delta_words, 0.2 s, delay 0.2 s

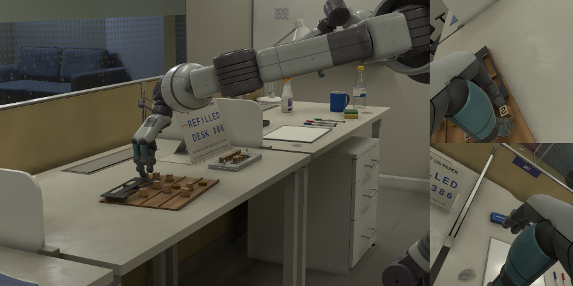R 331 268 2579, 0 100 0, -81 0 59, 119, tips 21 -14 152, 30 130 154, 6 130 155. L -215 514 2080, 0 100 1, 40 -1 92, 11, tips 22 -36 153, 23 -80 155, 8 -54 93. Base. Camera 555, 0 20 98, 100 0 0

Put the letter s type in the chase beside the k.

R right 0i500500500 L down 6 tipaway 0 close 1t500500500i500500500m500500500 B500500500
